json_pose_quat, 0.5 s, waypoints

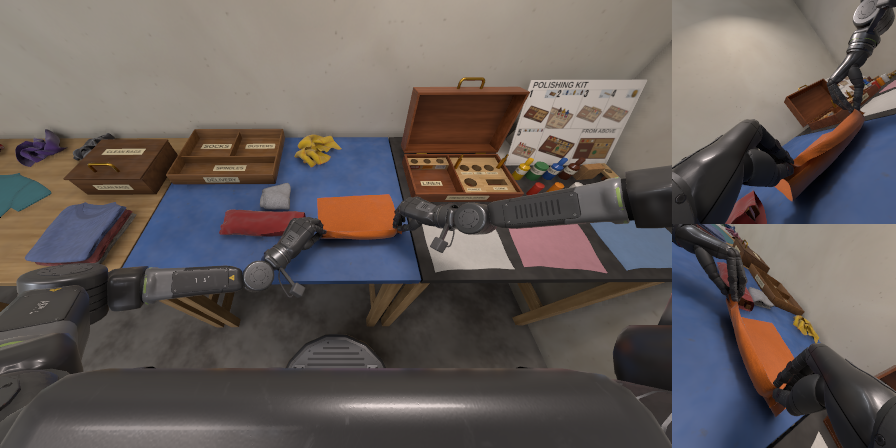R 455 -190 68, 18 19 -97, 68 69 26, 0, tips 17 38 124, 23 51 126, 3 47 125, -13 47 121, -28 49 109. L 430 42 69, 56 -49 -67, -57 35 -74, 0, tips 14 -40 125, 20 -48 125, 5 -49 127, -13 -47 121, -27 -49 110. Base. Head 0 54. Camera 67 0 625, 58 0 -82, 0 -100 0
{"right": {"position": [0.455, -0.190, 0.068], "rotation": [0.049, 0.376, 0.917, 0.122], "gripper": 0.000, "thumb": [0.017, 0.038, 0.124], "index": [0.023, 0.051, 0.126], "middle": [0.003, 0.047, 0.125], "ring": [-0.013, 0.047, 0.121], "little": [-0.028, 0.049, 0.109]}, "left": {"position": [0.430, 0.042, 0.069], "rotation": [0.147, -0.424, 0.808, -0.381], "gripper": 0.000, "thumb": [0.014, -0.040, 0.125], "index": [0.020, -0.048, 0.125], "middle": [0.005, -0.049, 0.127], "ring": [-0.013, -0.047, 0.121], "little": [-0.027, -0.049, 0.110]}, "base": [0.000, 0.000, 0.000], "head": [0.000, 0.951]}

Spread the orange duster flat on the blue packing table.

{"right": {"position": [0.417, -0.190, 0.044], "rotation": [0.048, 0.376, 0.917, 0.121], "thumb": [0.018, 0.058, 0.116], "index": [0.020, 0.038, 0.120], "middle": [0.004, 0.041, 0.122], "ring": [-0.013, 0.048, 0.121], "little": [-0.027, 0.049, 0.109]}, "left": {"position": [0.391, 0.043, 0.041], "rotation": [0.182, -0.408, 0.801, -0.399], "thumb": [0.017, -0.064, 0.116], "index": [0.019, -0.036, 0.119], "middle": [0.004, -0.040, 0.122]}}
